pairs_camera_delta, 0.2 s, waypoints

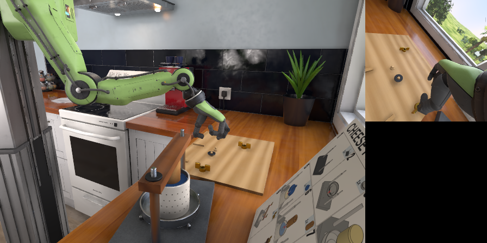R 91 62 719, -6 96 27, 100 6 3, 25, tips 17 19 107, 16 75 108, 6 44 74, -10 40 66. Base. Camera 373, 1 -96 -29

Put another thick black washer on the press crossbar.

position x=+11 y=+20 z=+51 rotation rx=+1.1 ry=-4.4 rz=-4.5 thumb thumb_x=+0 thumb_y=+0 thumb_z=+0 index index_x=+0 index_y=+0 index_z=+0 middle middle_x=+0 middle_y=+0 middle_z=-1 ring ring_x=+0 ring_y=+0 ring_z=+0 | base forward=+0 left=+0 turn_left=+0.0
